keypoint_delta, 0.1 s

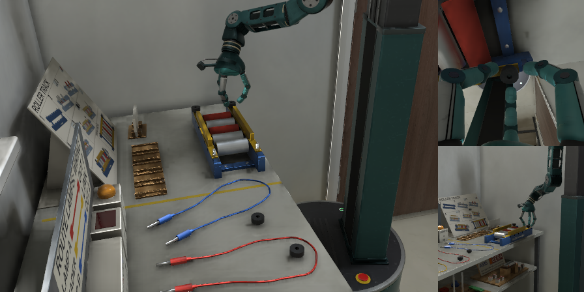R 13 522 1328, -1 100 1, 46 0 89, 42, tips 0 -30 152, 25 15 152, -25 15 152. Base. Camera 603, -2 46 89, 100 5 0

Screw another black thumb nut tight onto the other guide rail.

R500500500529501488473501511t500499500i500500500m500500500
